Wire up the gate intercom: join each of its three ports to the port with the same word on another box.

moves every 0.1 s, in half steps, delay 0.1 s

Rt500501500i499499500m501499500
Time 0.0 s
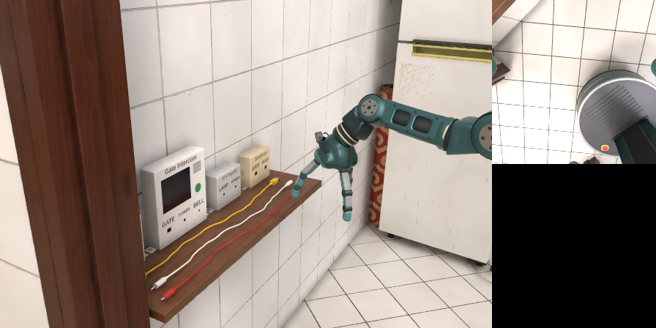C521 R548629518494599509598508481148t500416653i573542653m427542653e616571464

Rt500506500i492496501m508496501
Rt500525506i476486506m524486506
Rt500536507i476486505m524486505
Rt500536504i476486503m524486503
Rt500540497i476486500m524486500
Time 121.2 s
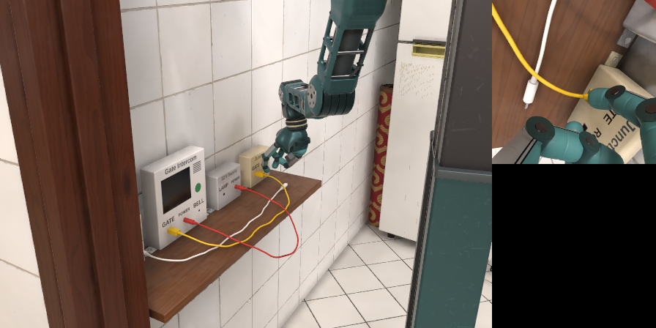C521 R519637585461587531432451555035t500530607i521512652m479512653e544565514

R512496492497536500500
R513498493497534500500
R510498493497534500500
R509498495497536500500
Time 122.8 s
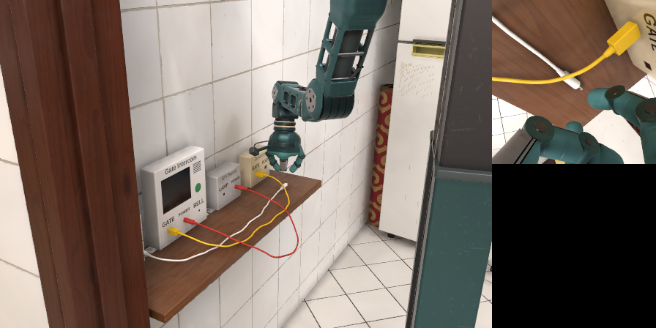C521 R525638582508590543518457588035t500530607i521512652m479512653e543566511

R493508507500526500500
R496506504500518500500
R497504503500512500500
R499500501500506500500
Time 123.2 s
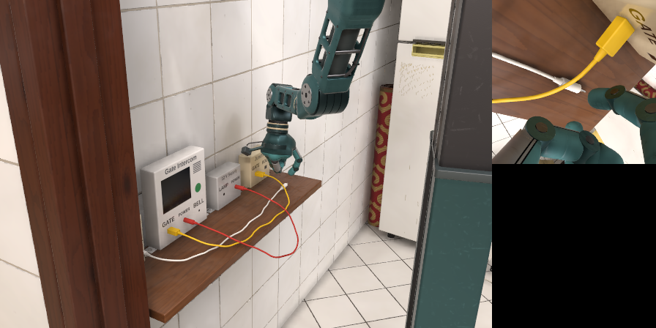C521 R524640584516591539535457583035t500530607i521512652m479512653e541564515

R500500500500502500500
hold
hold
R500514500
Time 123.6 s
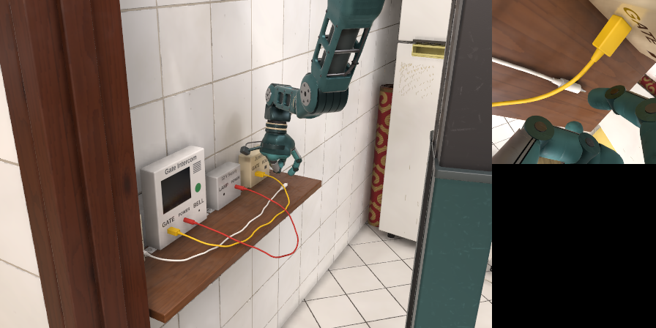C521 R524640584518591539538458582035t500530607i521512652m479512653e541564516

R500526500
R500534500
R499536501
R499534501
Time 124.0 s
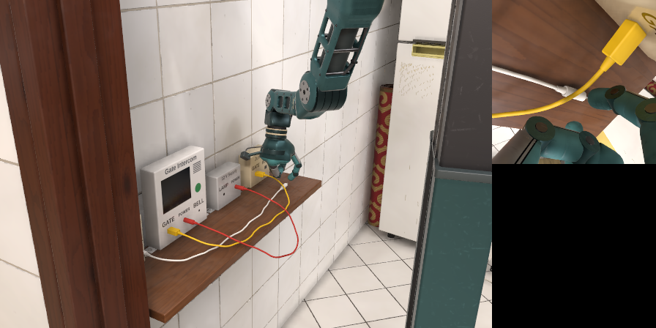C521 R524645584518591539538457582035t500530607i521512652m479512653e540563517

R500528500
R500514500
hold
hold
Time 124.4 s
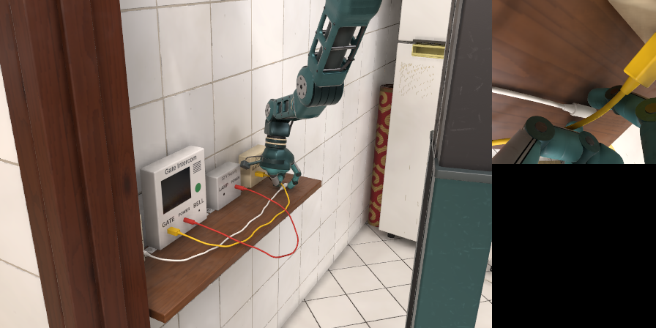C521 R524651584518591539538457582035t500530607i521512652m479512653e539561521

Ri492495500m508495500
Ri481489492m519489491
Ri480489489m520488488
Ri480489487m520489487
Ri481489486m519489486
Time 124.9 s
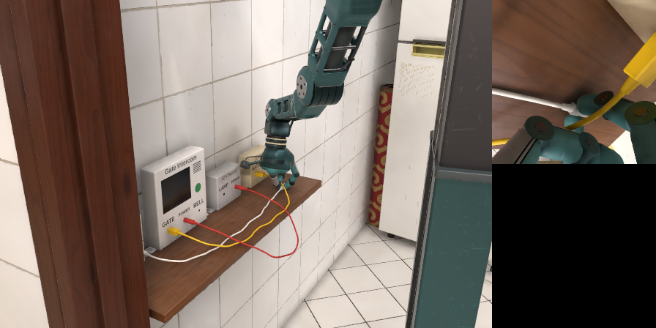C521 R524651584517591539538457582020t500530607i511506650m489506650e539561521

hold
hold
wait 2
R503486497
R506470492
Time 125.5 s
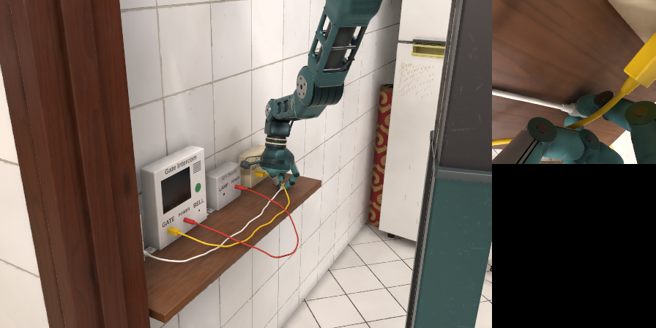C521 R524651584517591539538458582019t500530607i510506649m489506649e539561521

R509460483500496500500
R509454478501488499500
R505456470504480499500
R498464463507472499500
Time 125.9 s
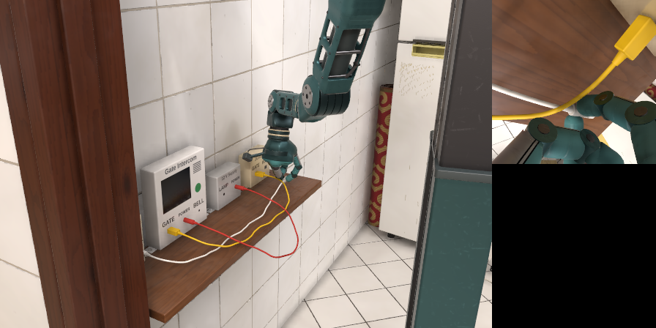C521 R525643581516590540534457584020t500530607i510506649m489506649e542566512

R496472460507466499500
R497476459507466499500
R497476459507466499500
R496478460507466499500
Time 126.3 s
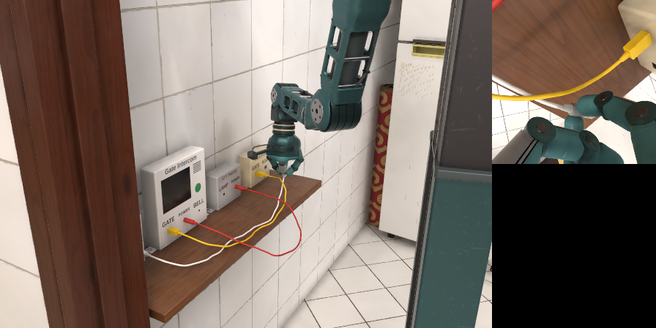C521 R524636573506588547514453587020t500530607i510506649m489506649e546570499

R493480460507466499500
R491480459507464499500
R487482460506464500500
R486486459503466500500
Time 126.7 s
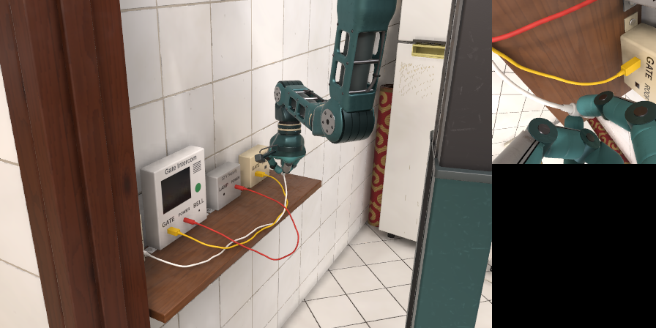C521 R523631564493585552490448585019t500530607i510506649m489506649e550572488

R482490457503466500500
R476492457503466500500
R470494457503464500500
R468496454501464501500
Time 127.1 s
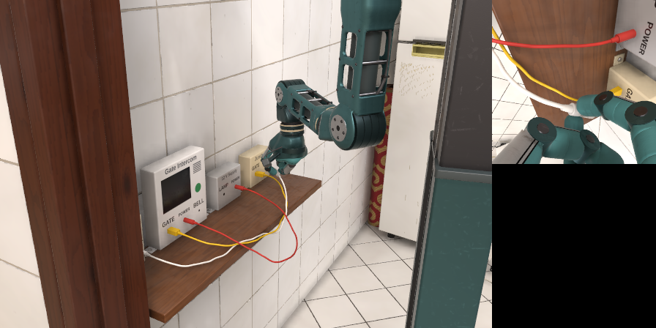C521 R518628554479584550468446578020t500530607i510506649m489506649e553573480

R466498452501466501500
R466498455501466501500
R463500455500464500500
R460500455500464500500
